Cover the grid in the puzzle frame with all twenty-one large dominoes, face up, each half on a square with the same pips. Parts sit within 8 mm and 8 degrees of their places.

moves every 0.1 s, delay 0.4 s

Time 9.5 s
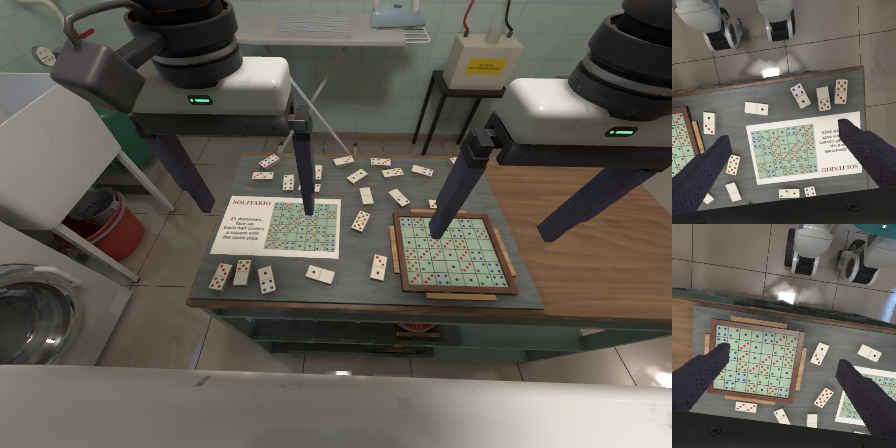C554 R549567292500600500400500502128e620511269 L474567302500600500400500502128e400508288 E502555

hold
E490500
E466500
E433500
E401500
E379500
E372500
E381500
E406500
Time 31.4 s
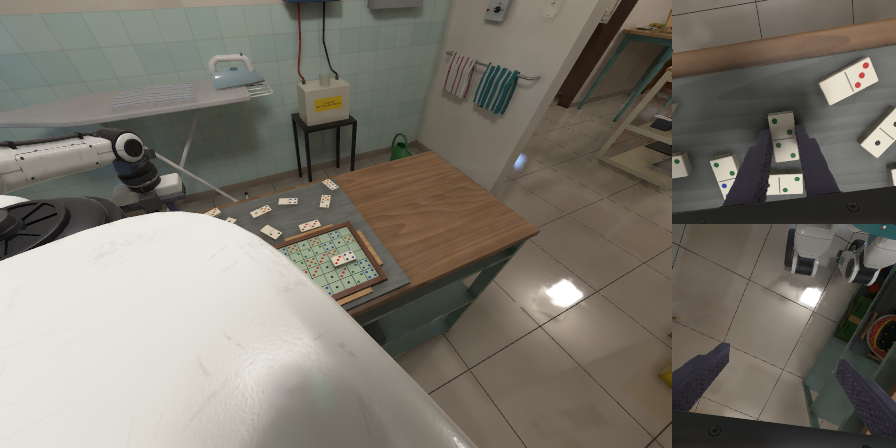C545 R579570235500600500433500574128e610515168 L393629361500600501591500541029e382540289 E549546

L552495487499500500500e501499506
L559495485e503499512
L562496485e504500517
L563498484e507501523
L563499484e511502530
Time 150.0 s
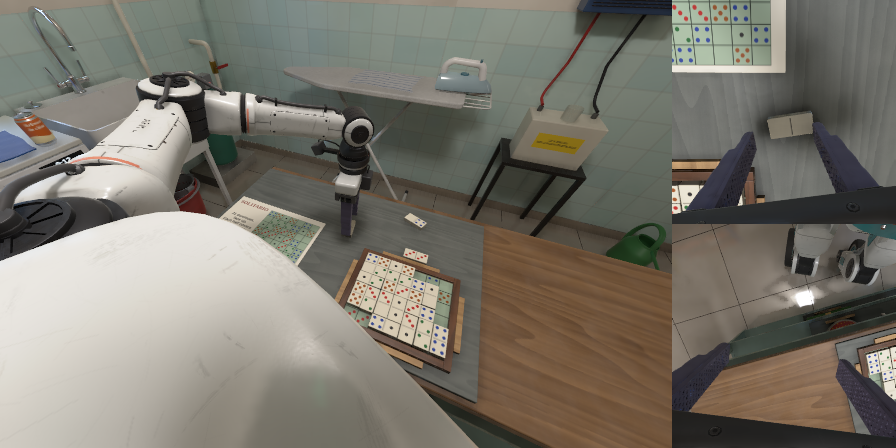C545 R579570235500600500433500574128e610514168 L509623367500600500527500596069e438540346 E549546

L500509500
L500518500
L500518500
L500512500500500500486
hold
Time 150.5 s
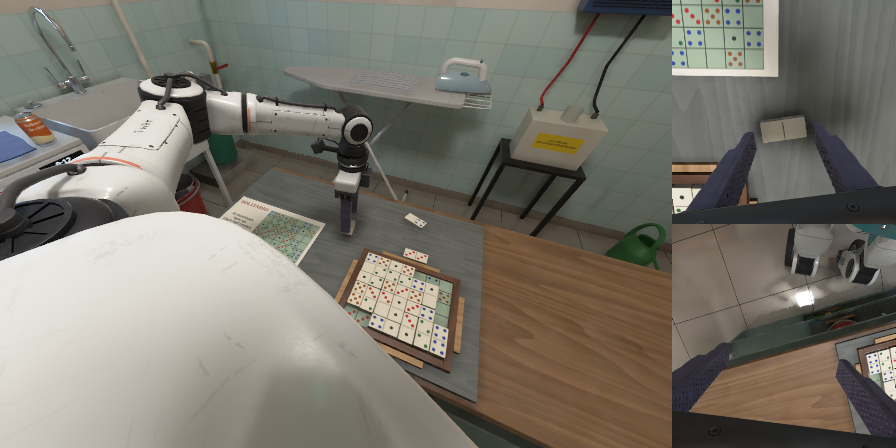C545 R579570235500600500433500574128e610514168 L509623369500600500526500597069e439540346 E549546

hold
L500500500
hold
hold
L500498500
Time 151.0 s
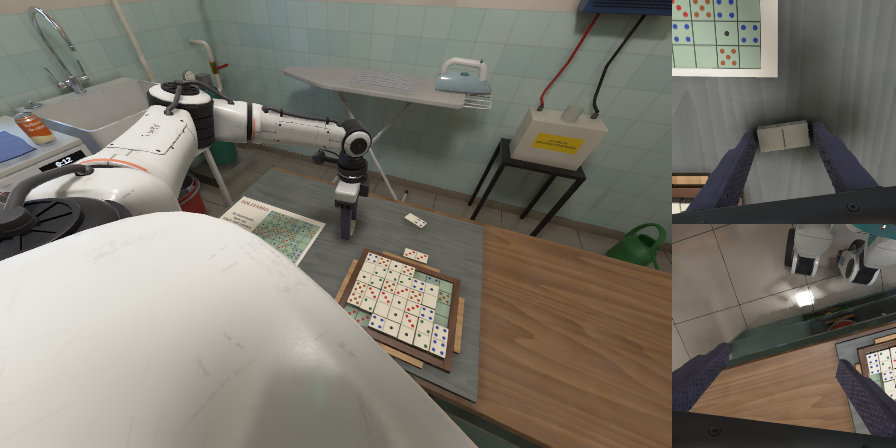C545 R579570235500600500433500574128e610514168 L509630369500600500526500597064e440542346 E549546

L500488500
L501478498
L507481490500501500500
L516488479
L525493467500502501500e519495504
L533494458500503500500
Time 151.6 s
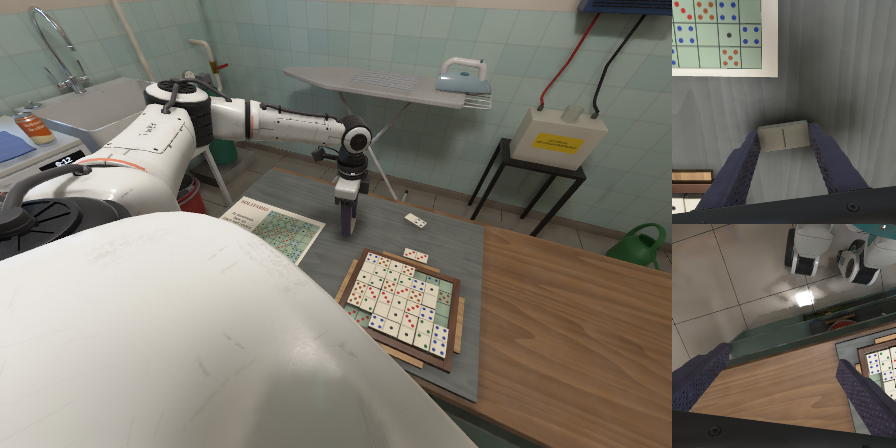C545 R579570235500600500433500574128e610514168 L509626369500600500526500597059e439542346 E549546

L537495452500504500500
L538497449499504500500
L538500448499503500500
L539501448499503500500e545500498
L539502448499504499500e549501494
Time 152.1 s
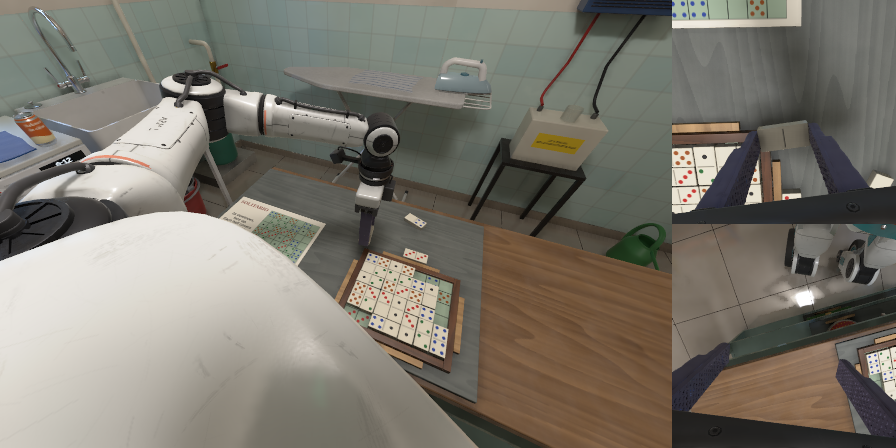C545 R579570235500600500433500574128e610514168 L522620353500600501530499595059e446539347 E549546

L539503449500504499500e548502491
L536504452500503500500
L532503457500503500500
L524502467499502499500
L516501479499501499500
